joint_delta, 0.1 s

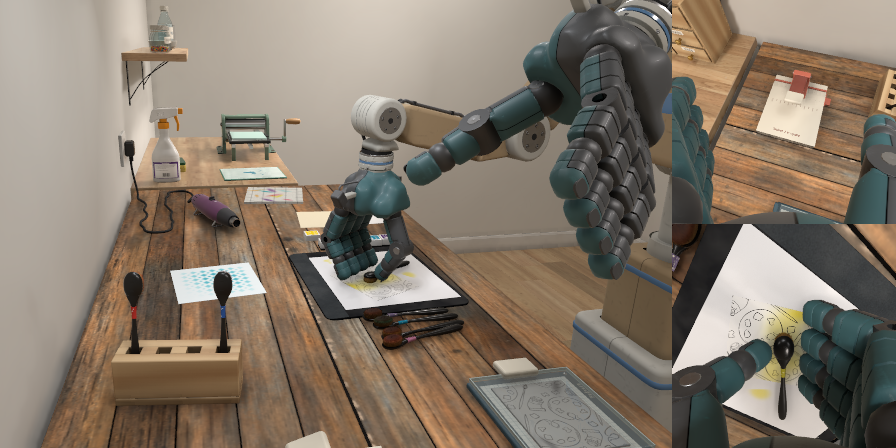R joints 44 -6 62 0 -103 68, 605 -83 42, 0 -1 -100, 62 -79 1, 28, tips 0 -26 178, 43 28 183, 14 28 183, -14 28 183, -43 28 183. L joints 28 43 111 22 -88 122, 659 433 321, 74 23 -63, 29 -96 -1, 156, tips 0 97 180, 43 -93 183, 14 -93 183, -14 -93 183, -43 -93 183. Torso joints 525. Camera 904 857 433, -23 -92 -30, -97 23 3

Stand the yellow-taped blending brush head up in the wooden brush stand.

R497499502499502500503t500495502i500500501m500500501r500500501l500500501
